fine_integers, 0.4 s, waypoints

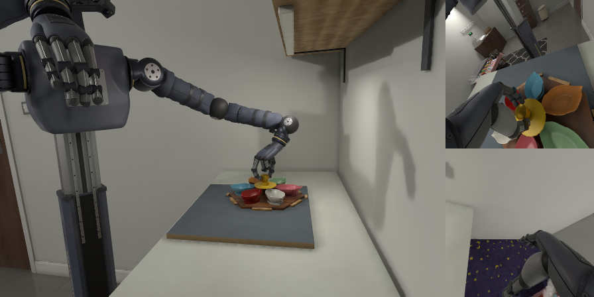R 577 -95 1258, 1 -1 -100, 100 -1 1, 96, tips 15 -12 123, 21 106 124, 4 106 125, -13 107 122, -28 104 102. L 331 589 926, -1 -1 -100, 34 94 -1, 33, tips 17 -24 124, 24 -70 125, 6 -73 124, -10 -43 56, -22 -42 51. Base. Camera 1072 -216 1250, -76 62 -19, 64 77 -6
57688,-9497,125825,22199,22075,-55,9600,1497,-1208,12305,2109,10565,12424,396,10632,12532,-1253,10669,12163,-2814,10436,10222,33127,58873,92621,-5357,-30904,158,3270,1725,-2374,12423,2393,-7027,12518,635,-7259,12351,-990,-4286,5636,-2162,-4214,5130,0,0,0

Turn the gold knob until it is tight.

57817,-9729,125733,22210,22079,-42,9600,1492,-1200,12307,2113,10562,12425,393,10631,12533,-1256,10666,12164,-2816,10434,10224,33319,58734,92765,-5238,-30968,176,5176,1565,-1233,12423,2382,-7940,12518,635,-7986,12465,-988,-4122,6208,-2112,-4036,5550,3,0,3
